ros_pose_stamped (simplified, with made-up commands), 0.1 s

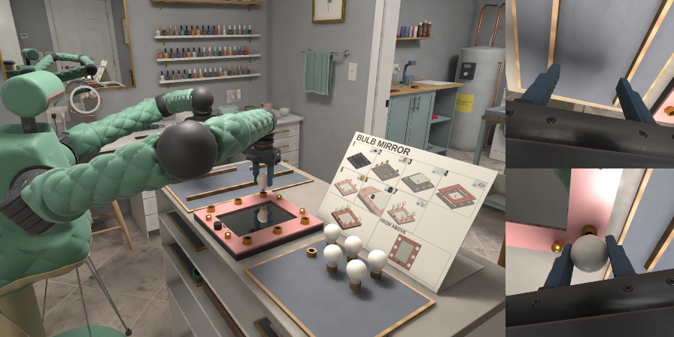R 753 -218 83, -1 0 -100, -55 83 1, 43. L 610 8 132, 0 0 -100, 18 -98 0, 78. Base. Camera 308 -1269 552, 34 87 -35, 93 -37 -2
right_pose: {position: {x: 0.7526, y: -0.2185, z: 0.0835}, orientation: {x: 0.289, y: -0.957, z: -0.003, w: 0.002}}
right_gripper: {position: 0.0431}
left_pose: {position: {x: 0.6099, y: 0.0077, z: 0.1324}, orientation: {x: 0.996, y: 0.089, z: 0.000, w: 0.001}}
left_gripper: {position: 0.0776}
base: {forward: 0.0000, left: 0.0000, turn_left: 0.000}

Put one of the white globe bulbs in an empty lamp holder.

right_pose: {position: {x: 0.7528, y: -0.2194, z: 0.0757}, orientation: {x: 0.289, y: -0.957, z: -0.003, w: 0.002}}
right_gripper: {position: 0.0375}
left_pose: {position: {x: 0.6096, y: 0.0076, z: 0.1326}, orientation: {x: 0.996, y: 0.089, z: 0.000, w: 0.001}}
